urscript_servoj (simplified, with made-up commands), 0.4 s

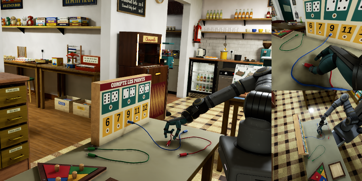R joints 115 70 65 123 -13 24 -30, 382 -150 34, 14 67 -73, 98 -20 0, 15, tips 13 20 105, 13 58 106, 6 37 63. Torso joints 484. Base. Camera 344 946 457, 18 -96 -19, -98 -20 4
servoj([2.0017, 1.2153, 1.1328, 2.1473, -0.2314, 0.4145, -0.5249])
rq_move(207)
set_thumb([0.013, 0.020, 0.105])
set_index([0.013, 0.058, 0.106])
set_middle([0.006, 0.037, 0.063])
set_torso([0.484])
set_base([0.000, 0.000, 0.0000])

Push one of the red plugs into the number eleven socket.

servoj([1.9525, 1.1831, 1.0795, 2.2254, -0.2566, 0.2513, -0.5118])
set_thumb([0.012, 0.021, 0.105])
set_index([0.012, 0.058, 0.106])
set_base([0.000, 0.000, -0.0001])
